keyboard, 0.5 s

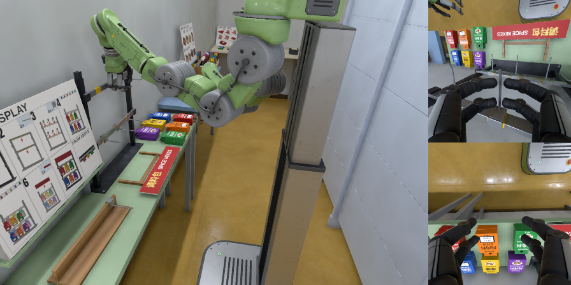R -44 578 1382, -17 99 2, -13 0 -99, 79, tips 18 -48 147, 18 47 147, -18 47 147, -18 -47 147. L -339 333 1062, 2 93 36, -14 36 -92, 9, tips 18 13 130, 18 -12 130, -18 -12 130, -18 12 130. Base. Camera 698, 3 47 88, 100 -6 0

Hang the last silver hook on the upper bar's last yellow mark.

L> d5 r13 s10 q1 z5
